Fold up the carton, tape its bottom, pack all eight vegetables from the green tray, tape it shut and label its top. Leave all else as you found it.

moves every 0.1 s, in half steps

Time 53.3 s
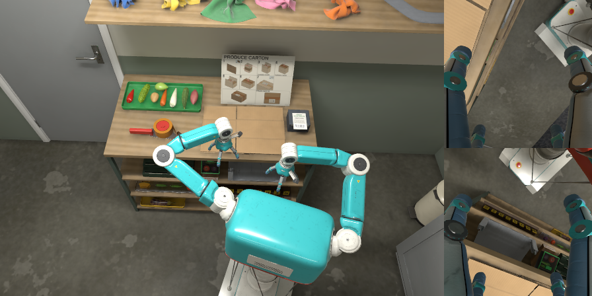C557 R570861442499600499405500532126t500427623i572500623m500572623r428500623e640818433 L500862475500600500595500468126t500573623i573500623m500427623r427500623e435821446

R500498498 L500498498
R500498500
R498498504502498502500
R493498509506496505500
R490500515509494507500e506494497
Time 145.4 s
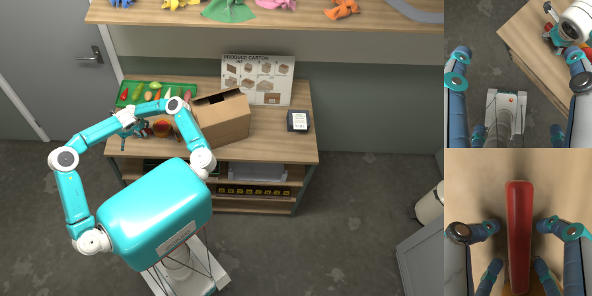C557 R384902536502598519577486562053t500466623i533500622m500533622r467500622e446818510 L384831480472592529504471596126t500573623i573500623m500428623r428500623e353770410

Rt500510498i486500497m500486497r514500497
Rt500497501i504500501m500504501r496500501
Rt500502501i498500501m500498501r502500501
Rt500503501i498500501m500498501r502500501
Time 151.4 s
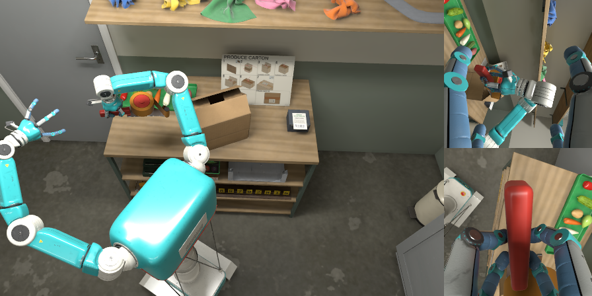C557 R377806493495598519552486584028t500480621i520500621m500521622r479500622e449768503 L331763451544521587444431545126t500573623i573500623m500428623r428500623e327791351

B481513603
R504494496 L504496498 B481516606
B481518607
B481521608
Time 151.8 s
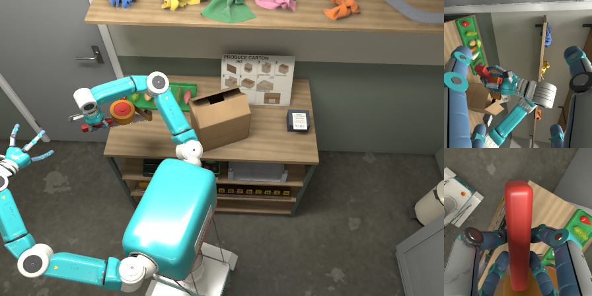C557 R360805474491598517531486594028t500480622i520500621m500521622r479500622e428768501 L325763424523521595435431531126t500573623i573500623m500428623r428500623e344791325

L500498498 B481523605
B481526600
R502494500502498498500 B482529595
B484531590
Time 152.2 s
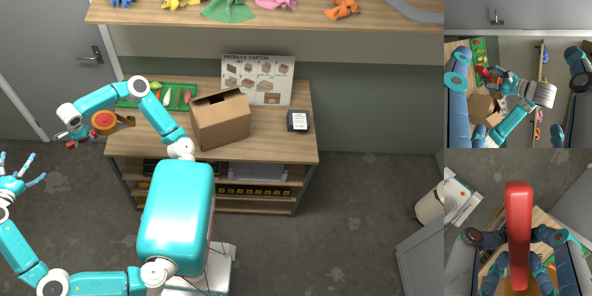C557 R348805454487598515510486599028t500480622i520500621m500521622r479500622e408768495 L325763398503521598430431517126t500573623i573500623m500428623r428500623e364791305

B485533584
B486536575
R506496503 B487538566
L506496503 B490540558
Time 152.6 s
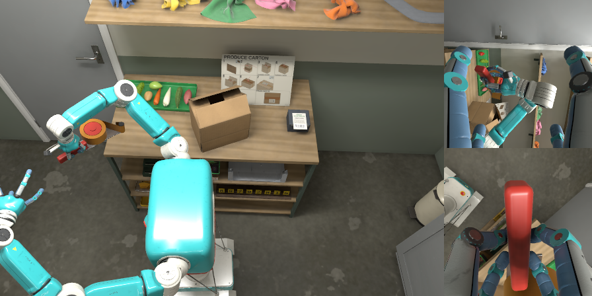C557 R343805441486598513497486599028t500480622i520500621m500521622r479500622e396768489 L327763382490521597428431507126t500573623i573500623m500428623r428500623e380791294

B493541550
L500496498 B496542536
R502496502502502498500
L506494505500502500500
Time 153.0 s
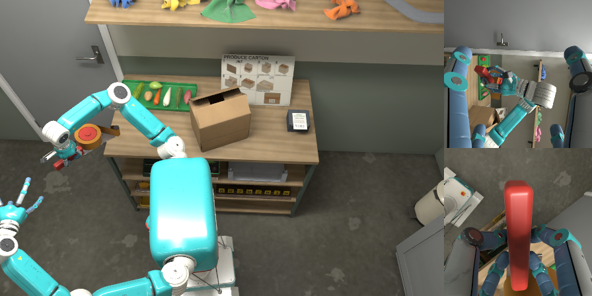C557 R341806434485598512491487599028t500480622i520500621m500521622r479500622e390768485 L329763374483521596428431502126t500573623i573500623m500428623r428500623e389791290

Rt500528482i461501471m499459464r541501462 L506496501
R504494500
Ri461501471m499459463r541501462
hold
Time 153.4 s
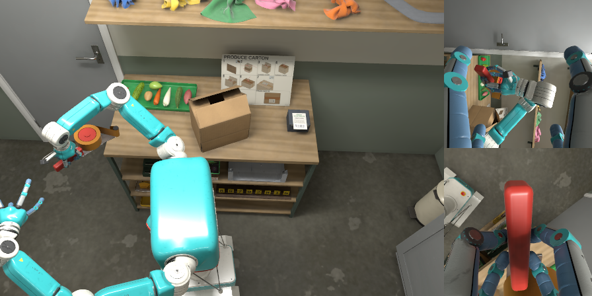C557 R340806433485598512490487599028t500480622i520500621m500521622r479500622e389768484 L329763373483521596428431502126t500573623i573500623m500428623r428500623e390791289

hold
hold
hold
hold
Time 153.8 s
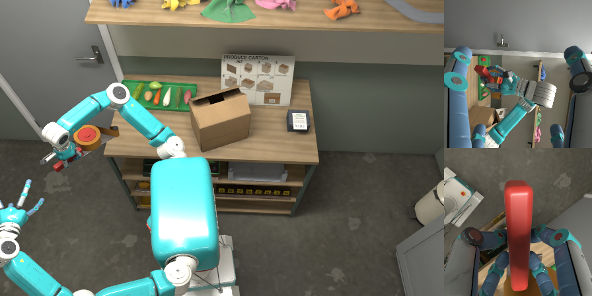C557 R341805433485598512489487599028t500480622i520500621m500521622r479500622e389768484 L330763373482521596428431502126t500573623i573500623m500428623r428500623e391791289

B498500499
B492500494
B485501481
Ri462501471m499459463r541501461 B477502468
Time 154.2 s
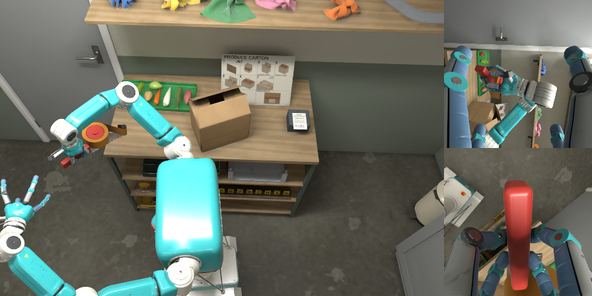C557 R349805438485598512494487599028t500480622i520500621m500521622r479500622e398768487 L336763379487521597428431505126t500573623i573500623m500428623r428500623e392791292

R501498508i462501471m499459463r541501461 B466498483
Ri462501471m499459463r541501461 B457498473
R515488496i462501471m499459463r541501461 L515492494 B448498461
Ri462501471m499459463r541501461 B441498452
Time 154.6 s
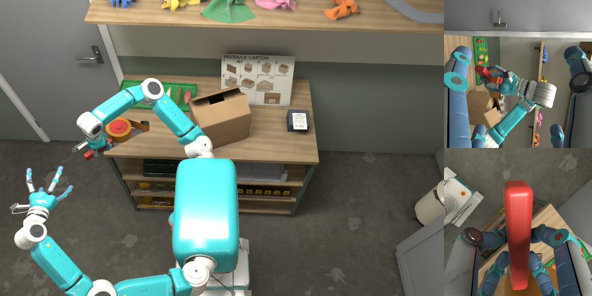C557 R374805447487598514501487599028t500480622i520500621m500521622r479500622e424768492 L356763389494521598428431510126t500573623i573500623m500428623r428500623e404791297

Ri462501471m499459463r541501461 L505496507 B437497444
Ri462501471m499459463r541501461 L500498500 B434497437
R502496496i462501472m499459463r541501461 B432497431
Ri462501472m499459463r541501461 B433497427
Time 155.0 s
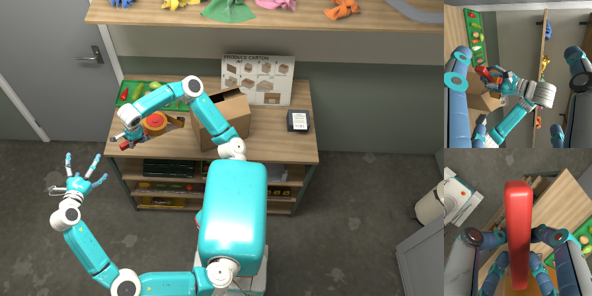C557 R411806458488598515514487598028t500480622i520500621m500521622r479500622e464768496 L385763402506521598430431519126t500573623i573500623m500428623r428500623e422791305

Ri462501472m499459463r541501461 B435497424
Ri462501472m499459463r541501461 B438496425
Ri462501472m499459463r541501461 B444496428
Ri462501472m499459463r541501461 B452495433
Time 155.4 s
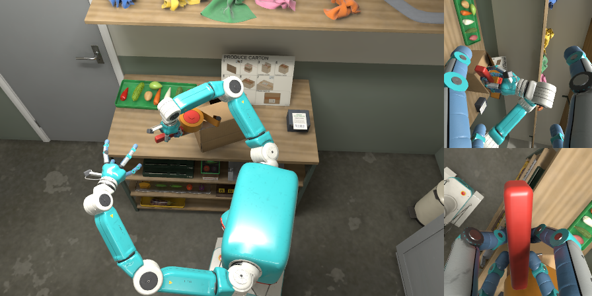C557 R446805465490598516526487596028t500480622i520500621m500521622r479500622e505768496 L414763413519521596433431528126t500573623i573500623m500428623r428500623e438791313

Ri462502472m499459463r541501461 B459495438
Rt500528483i462502472m499459463r541501461 B468494445
Ri462502472m499459463r541501461 B479493453
R496496500i462502472m499459463r541501461 B489493461
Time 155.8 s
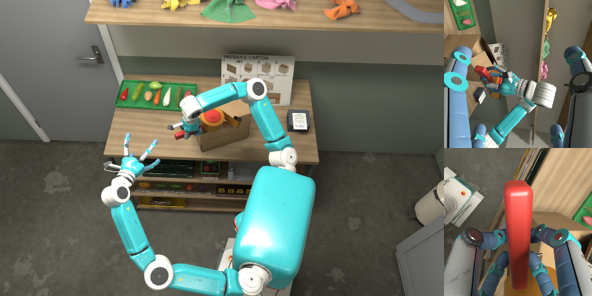C557 R466805468491598517534487593028t500480622i520500621m500521622r479500622e529768494 L429763419526521594436431533126t500573623i573500623m500428623r428500623e446791317

Ri462502472m499459463r541501461
R498496500i462502472m499459462r541501460 L498500500
R499494494i462502472m499459462r541501460
Ri462502472m499459462r541501460 L505494491
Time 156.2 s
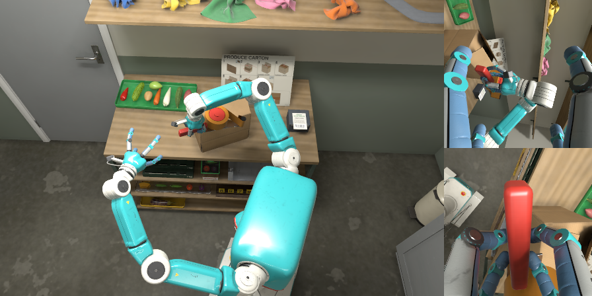C557 R468805471492598517537487592028t500480622i520500621m500521622r479500622e536768494 L430763423530521593437431536126t500573623i573500623m500428623r428500623e445791321

Ri462502472m499459462r541501460
Ri462502472m499459462r541501460
Ri462502472m499459462r541501460
Ri462502472m499459462r541501460
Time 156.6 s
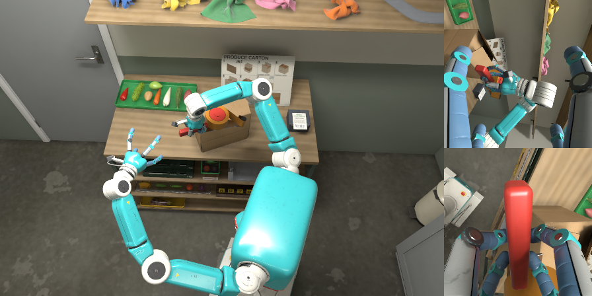C557 R469805471492598517537487592028t500480622i520500621m500521622r479500622e536768494 L430763423530521593437431536126t500573623i573500623m500428623r428500623e445791321

Ri462502472m499459462r541501460
R504494498i462502472m499459462r541501460 B500500500
Ri462502472m499459462r541501460 B501500497
Ri462502472m499459462r541501460 B506500490
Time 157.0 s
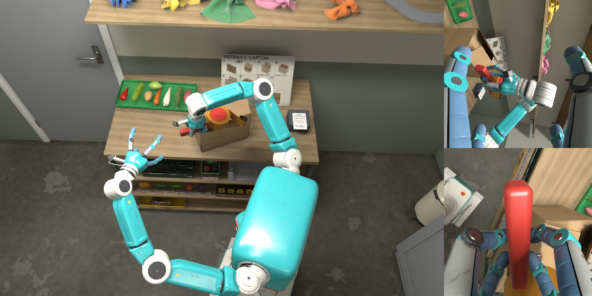C557 R470805472492598518538487591028t500480622i520500621m500521622r479500622e537768493 L432763424531521593438431536126t500573623i573500623m500428623r428500623e445791321

Ri462502473m499459462r541501460 B511500481
Ri462502473m499459462r541501460 B515499473
R502496502i462502473m499459462r541501460 B518498465
Ri462502473m499459462r541501460 L502498502 B521496459
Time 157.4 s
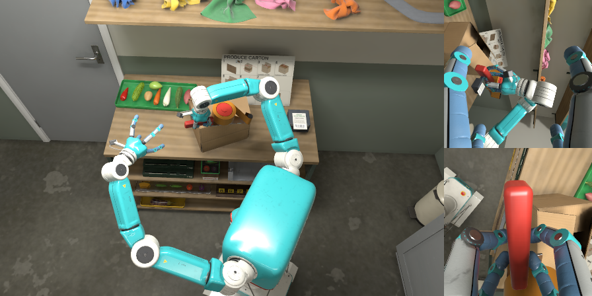C557 R476805483495598518549487586028t500480622i520500621m500521622r479500622e543768496 L432763440542521588442431544126t500573623i573500623m500428623r428500623e434791334

Ri462502473m499458462r541501460 B524495454
Ri462502473m499458462r541501460 B527492452
Ri462502473m499458462r541502460 B530491451
Ri462502473m499458462r541502460 L500498500 B532489447
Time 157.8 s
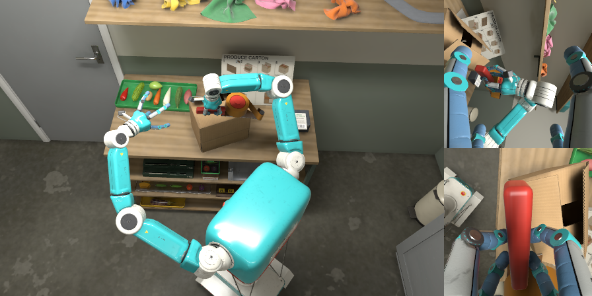C557 R489805500499598519566487574028t500480622i520500621m500521622r479500622e558768498 L437763467559521578453431555126t500573623i573500623m500428623r428500623e418791362

Ri462502473m499458462r541502460 B534487445
R502496500i462502473m499458462r541502460 B535484443
Ri462502473m499458462r541502460 B535482443
Ri462502473m499458462r541502460 B534480444
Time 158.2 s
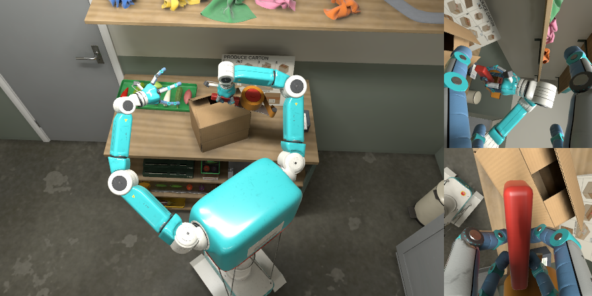C557 R506805516503598519581487557028t500480622i520500621m500521622r479500622e572768499 L448763497576521562467431564126t500573623i573500623m500428623r428500623e405791399

R502494498i462502473m499458462r541502460 B533478448
Ri462502473m499458461r541502459 B532476452
Ri462502473m499458461r541502459 B529473457
Ri462502473m499458461r541502459 B525472463
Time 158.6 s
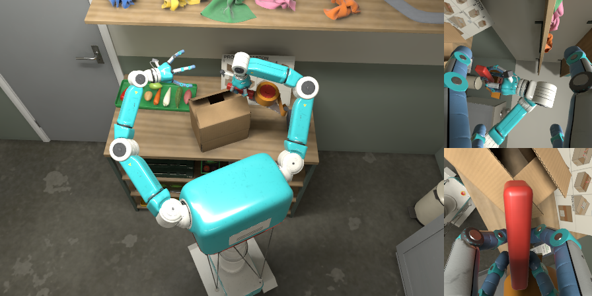C557 R523805528507598518591487539028t500480622i520500621m500521622r479500622e585768497 L463763521587521545481431570126t500573623i573500623m500428623r428500623e400791435

Rt500527483i462502473m499458461r541502459 B522470472
Ri462502473m499458461r541502459 B518468481
Ri462502473m499458461r541502459 B514466489
Ri462502473m499458461r541502459 B509465499
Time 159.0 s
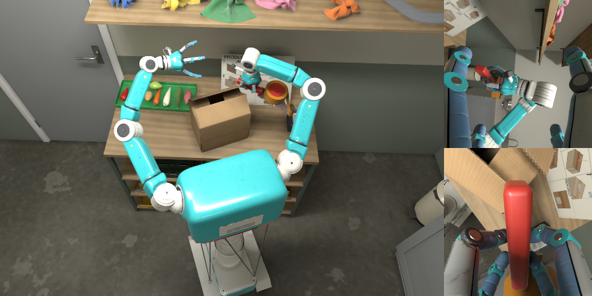C557 R534805534509598517595487528028t500480622i520500621m500521622r479500622e592768495 L473763534592521534489431572126t500573623i573500623m500428623r428500623e401791457

R501494494i462502473m499458461r541502459 B504464509
Ri462502473m499458461r541502459 L499494490
R497492494i463502473m499458461r541502459
R496494496i463502473m499458461r541502459
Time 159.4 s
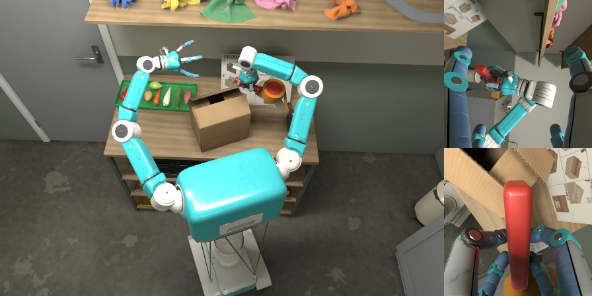C557 R530805535509598517594486531028t500480622i520500621m500521622r479500622e590768498 L468763533591521537487431571126t500573623i573500623m500428623r428500623e399791457

Ri463502474m499458461r541502459
Ri463502474m499458461r541502459
Ri463502474m499458461r541502459
Ri463502474m499458461r541502459
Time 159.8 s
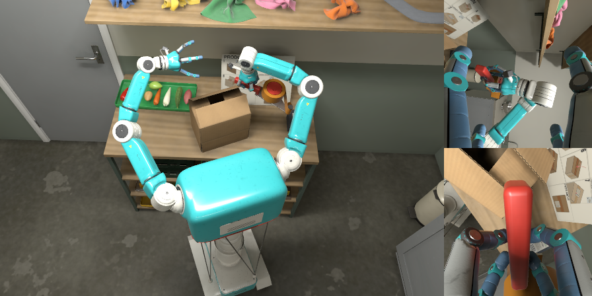C557 R530805535508598517594487531028t500480622i520500621m500521622r479500622e590768499 L469763533591521537487431571126t500573623i573500623m500428623r428500623e399791457

Ri463502474m499458461r541502459
Ri463502474m499458461r541502459
R502494496t500527484i463502474m499458461r541502459
R500492496i463502474m499458461r541502459 B500500501
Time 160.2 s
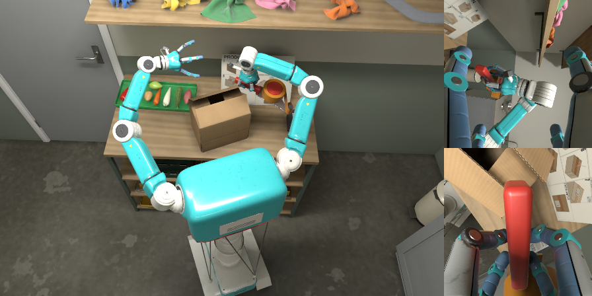C557 R531805535509598517594487530028t500480622i520500621m500521622r479500622e591768498 L469763534591521537487431571126t500573623i573500623m500428623r428500623e400791457

Ri463502474m499458461r541502459 L500502496
Ri463502474m499458461r541502459e494508499 L498508500e500514502
R505496494i463502475m499458461r541502459e498512498 L502514500e504522504
Ri463502475m499458461r541502459e494516495 L507514493e504524504
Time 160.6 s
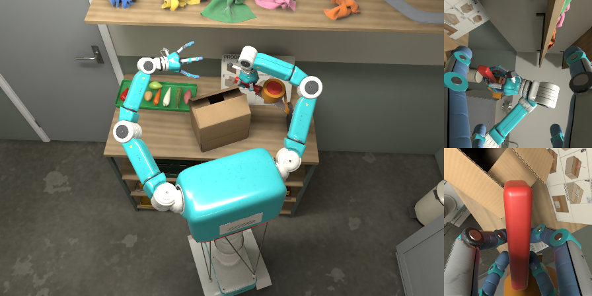C557 R531805536508598517594487531028t500480622i520500622m500521622r479500622e590769499 L469766534591521537487431571126t500573623i573500623m500428623r428500623e399794458

R501490494i463502475m499458461r541502459e491516495 L501520494e502528502
R494494499i463502474m499458460r541502458e486520496 L494528499e498534502
Ri463502474m499458460r541502458e485520494 L496532502e498536502
Ri463502474m499458460r541502458e489526495 L502534498e498540502
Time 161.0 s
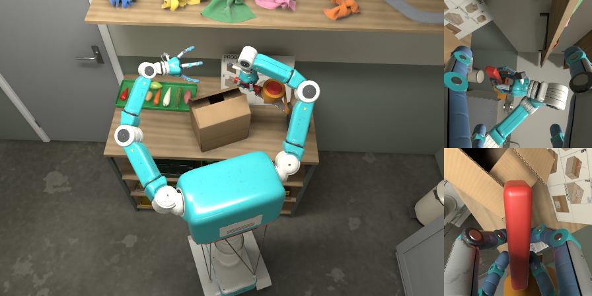C557 R530805536508598517594487530028t500480622i520500622m500521622r479500622e588773497 L469773534591521537487431571126t500573623i573500623m500428623r428500623e399801458

Ri463502474m499458460r541502458e490516497 L503532494e492534501
R501492494i463502474m499458460r541502458e488524497 L501532494e494534499
Ri463502474m499458460r541502458e484530496 L498538498e498542502
Ri463502474m499458460r541502458e482528496 L500532500e500540504
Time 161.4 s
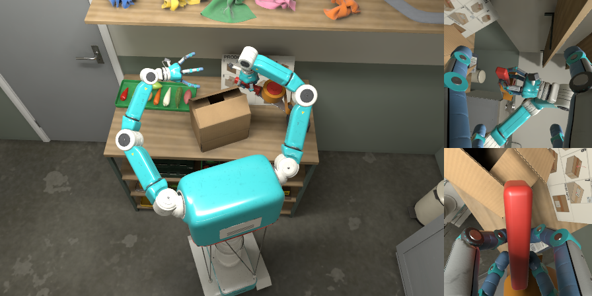C557 R530805535508598517594487531028t500480622i520500622m500521622r479500622e586778497 L469781534591521537487431571126t500573623i573500623m500428623r428500623e398809458

Ri463503474m499458460r541502458e482524496 L500534496e498540504
Ri463503474m499458460r541502458e481532494 L500530496e502542504
Ri463503475m499458461r541502458e487522494 Le504524502
Ri463503475m499458461r541502458e493502491 Le500502498
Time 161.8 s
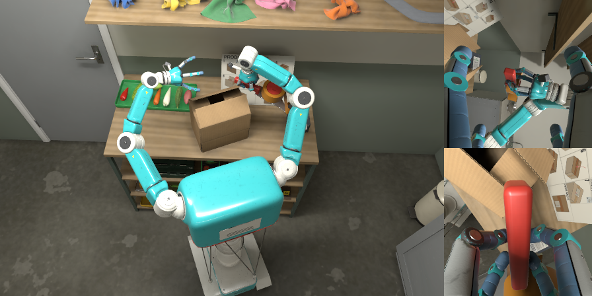C557 R530805535508598517594487530028t500480622i520500622m500521622r479500622e584782497 L469786534591521537487431571126t500573623i573500623m500428623r428500623e398816459

R502498496i463503475m499458460r541502458e487512487 L502514496e498512496
Ri463503475m499458460r541502458e478530485 L500530496e502538502
Ri463503475m499458460r541502458e478518483 L500536498e498542504
R500496498i463503475m499458460r541502458e481510476 L500534498e496538502
